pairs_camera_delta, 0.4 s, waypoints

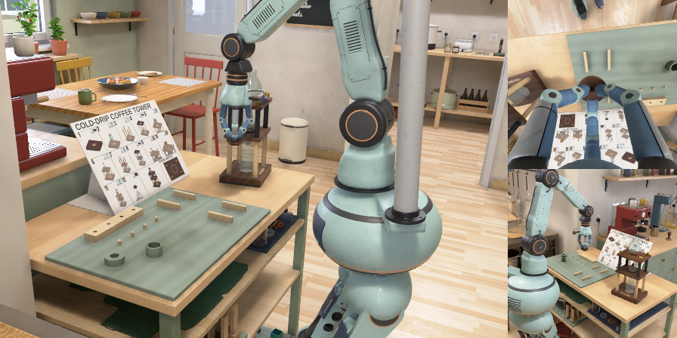R -54 -98 1473, -4 94 33, -87 13 -48, 10, tips 0 -13 145, 11 7 145, -11 7 146. Base. Camera 657, 4 -94 -33

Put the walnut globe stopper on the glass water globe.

position x=+17 y=-145 z=+75 rotation rx=-0.2 ry=+12.6 rz=+4.2 grip=+11 thumb thumb_x=+0 thumb_y=+24 thumb_z=-16 index index_x=-29 index_y=-18 index_z=-25 middle middle_x=+31 middle_y=-18 middle_z=-25 | base forward=+0 left=+0 turn_left=+0.0
